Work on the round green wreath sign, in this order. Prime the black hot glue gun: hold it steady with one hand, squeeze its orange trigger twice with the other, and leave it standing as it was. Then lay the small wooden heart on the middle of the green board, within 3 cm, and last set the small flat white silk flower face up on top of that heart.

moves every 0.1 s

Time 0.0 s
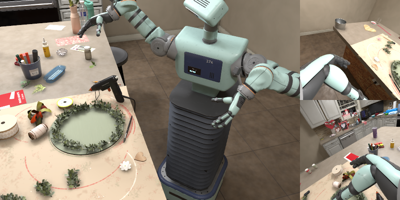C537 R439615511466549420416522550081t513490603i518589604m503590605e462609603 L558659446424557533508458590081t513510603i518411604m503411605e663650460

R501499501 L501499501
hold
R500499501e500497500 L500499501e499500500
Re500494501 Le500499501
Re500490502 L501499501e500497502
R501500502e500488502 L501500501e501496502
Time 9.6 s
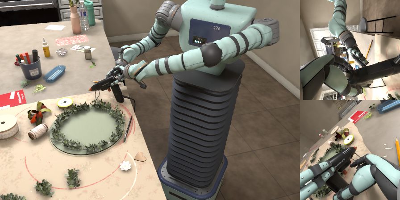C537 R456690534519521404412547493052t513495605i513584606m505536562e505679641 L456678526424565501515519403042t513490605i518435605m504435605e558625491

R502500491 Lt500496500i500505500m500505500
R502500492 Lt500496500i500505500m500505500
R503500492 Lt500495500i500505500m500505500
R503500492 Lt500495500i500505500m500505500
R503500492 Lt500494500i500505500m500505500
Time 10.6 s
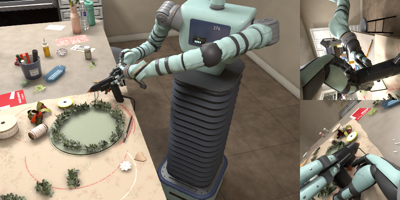C537 R457691528519521404412547493052t513495605i513584606m505536562e505683635 L456678526424565501515519403025t513482605i518445605m503444605e558625491

Li499513496m500509497
Lt500485497i500509498m500507498
Lt500486497
Lm501507498
hold
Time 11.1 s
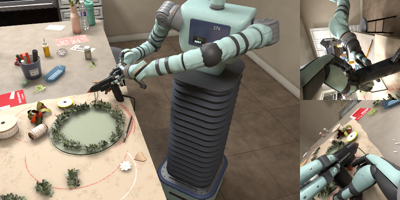C537 R457691528519521404412547493052t513495605i513584606m505536562e505683635 L456678526424565501515519403025t514482605i518445605m503444605e558625491

hold
hold
hold
hold
hold
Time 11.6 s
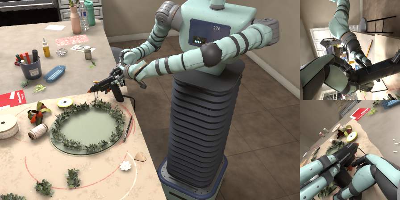C537 R457691528519521404412547493052t513495605i513584606m505536562e505683635 L456678526424565501515519403025t513482605i518445605m503444606e558625491

hold
hold
hold
hold
hold
R500497500t500505500i500496500
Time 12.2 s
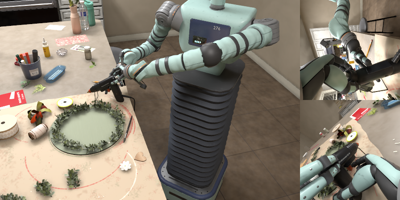C537 R457691528519521404412547493052t513496605i513584606m505536562e505683635 L456678526424565501515519403025t513482605i518445605m503444606e558625491

R498496499t500510500i500491500
Rt500511500i500490500
Rt500510499i500491499
Rt500510500i500504500
Rt500501500i500502500
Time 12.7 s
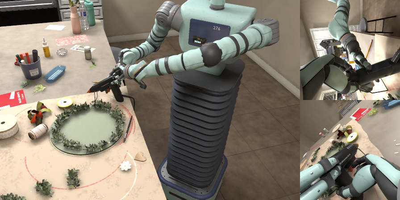C537 R456691527519521404412547493036t513508605i512577606m505536562e504683635 L456678526424565501515519403024t513482605i518445605m503444606e558625491

Rt500507500i501489500m500500499
Rt501518498i502477499m500500497
Rt502526495i503471496
Rt502527495i502474496m500500497
Rt502530493i502475495m500500497 Lt499484496i499509497m500508497
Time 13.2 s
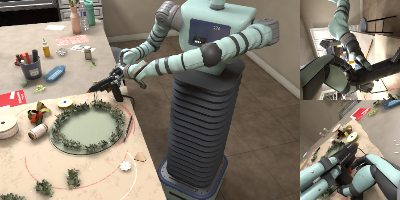C537 R456691527519521404412547493029t513511605i513567606m505536559e504683635 L456678526424565501515519403024t513481605i518445605m503444606e558625491

Rt502530492i502476494 Lt500482495i499511496
Rm500500497 Lt500480495i499512496m501509496
Lt501479494i499512496m501510496
hold
Rt502527493m500500498
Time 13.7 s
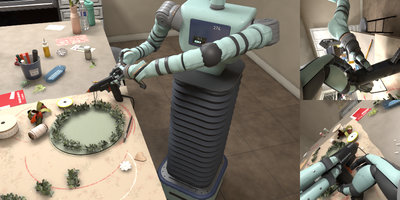C537 R456691527519521404412547493026t513513604i513566605m505536555e504683635 L456678526424565501515519403024t512481605i518446605m503444606e558626491

R501498500
hold
Rt502528493m500501499
hold
hold
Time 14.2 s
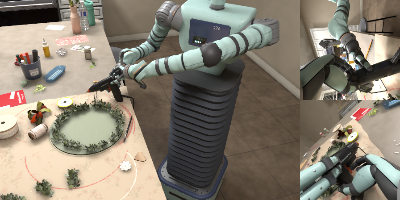C537 R456690527519521404412547493026t513513604i513566605m505537553e504684635 L456678526424565501515519403024t512481605i518446605m503444606e558626491

hold
hold
hold
Rt502526493i502478495
Rt501513498i501489499
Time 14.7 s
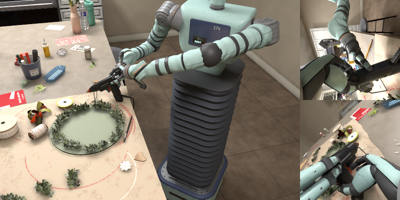C537 R456690527519521404412547493026t513513604i513566605m505537553e504684635 L456678526424565501515519403024t512481605i518446605m503444606e558626491

Rt500499500i501500500
Ri501500500
R502498500t500501500i500497500 Lt501486497i499508498m501508497
Rt500501500i500496500
Rt500501500i500497500
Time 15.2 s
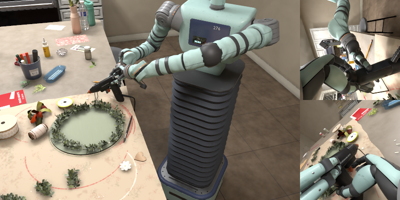C537 R456691527519521404412547493036t513508605i512575605m505537553e504684635 L456678526424565501515519403024t513481605i518445605m504444606e558625490

Rt500494499i501502500m500499504
Rt500490499i501506500m500499506
Rt500491500i501506500m500499506
Rt500496500i501505500m500500505
Rt500501500
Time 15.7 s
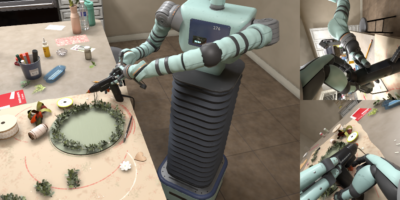C537 R456691527519521404412547493048t513499604i513582605m505536560e504684634 L456678526424565501515519403024t513482605i517446605m504444606e558625491

Rt500502500i500501500m500500502
hold
Ri500499500m500500501
hold
Ri500499500
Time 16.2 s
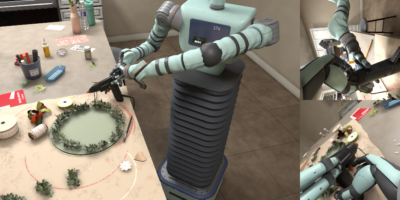C537 R456691527519521404412547493046t513500604i513581605m505536562e504684635 L456678526424565501515519403024t513482605i517446605m504444606e558625491

Rt500502500i500499500
Rt500507500i500493500
Rt500513500i500488500
Rt500513500i500487500
Rt500511500i500501500
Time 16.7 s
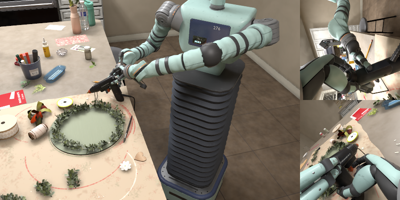C537 R456691527519521404412547493035t513509604i512575605m505536562e504684635 L456678526424565501515519403024t513482605i517446605m504444605e558625491

Rt500504500i500492500
Rt501513499i501481500m500500498
Rt502522496i503469496m500500497
Rt502525495i503470496
Rt503528493i503473494m500500497
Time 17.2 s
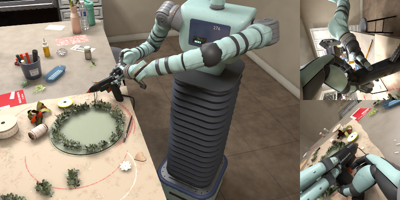C537 R456691527519521404412547493027t513512604i513567605m505536559e504684634 L456678526424565501515519403024t513482605i517446605m504444605e558625491

Rt503530492i503474493m500500497
Lt500484496
Rm500500497 Lt501482495i500510496m500508496
Lt501479494i500512496m500509496
hold
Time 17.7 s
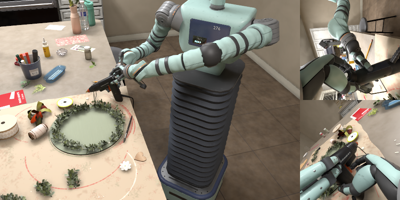C537 R456690527519521404412547493025t513514604i514566605m505536555e504684634 L456678526424565501515519403023t513481605i518446605m503444605e558626491

Ri501475494m500501498
hold
Rt502524494i501479495
Rt501510499i501491499m500499500
Rt500499500i501500500m500499501
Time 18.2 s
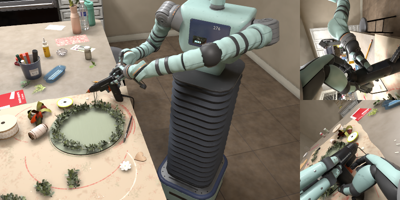C537 R456691527519521404412547493029t513512605i513569605m505537554e504684634 L456678526424565501515519403023t513481605i518446605m503444605e558626491

Ri501500500
Rt500501500i501497500
Rt500501500i501496500 Lt501484496i499508497m501508497
Rt500499499i501498500m500500501 Lt501486497i499507498
Rt500492499i501503500m500500504
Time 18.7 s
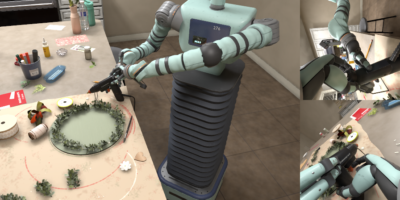C537 R456691527519521404412547493036t513507604i513575605m505536555e504684635 L456678526424565501515519403024t513481605i518446605m504444605e558625491

Rt500487499i500509500m500500505
Rt500490500i500509500m500500505
Rt500496501i499507500m500500504
Ri499504500
hold
